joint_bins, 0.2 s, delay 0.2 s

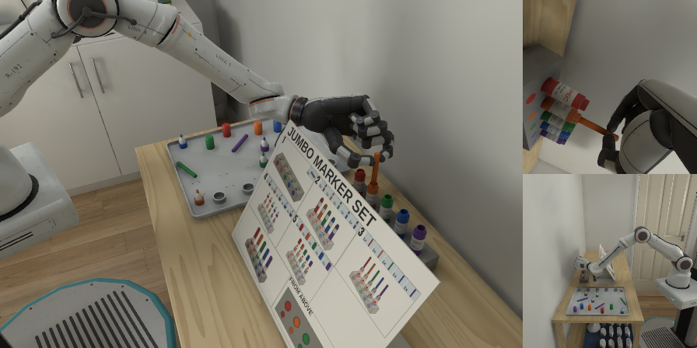R joints 20 52 85 -140 68 40, 706 -491 173, -24 -96 -12, 97 -25 3, 0, tips 25 52 155, 26 79 157, 9 62 96, -14 58 86, -31 57 78. Torso joints 496. Base. Camera 130 -900 715, 44 63 -64, 79 -61 -6

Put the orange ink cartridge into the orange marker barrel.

128 135 125 124 131 132 0 128 128 128 128 128 128 128 128 129 128 128 130 128 128 129 128 128 128 128
